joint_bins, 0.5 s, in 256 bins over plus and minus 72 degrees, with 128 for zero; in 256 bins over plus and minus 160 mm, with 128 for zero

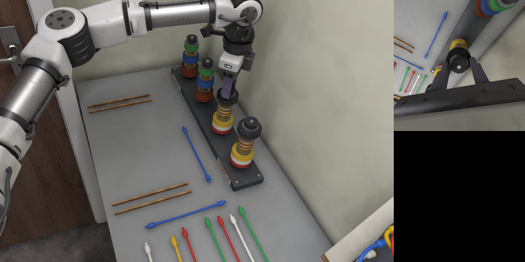R joints -30 101 89 71 -100 -94 33, 857 -66 995, 1 0 -100, 96 27 1, 44. Torso joints 631. Base. Camera 250 -369 1555, 57 36 -74, 61 -79 8

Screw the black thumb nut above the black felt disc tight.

128 131 132 127 123 131 26 102 129 128 128 128
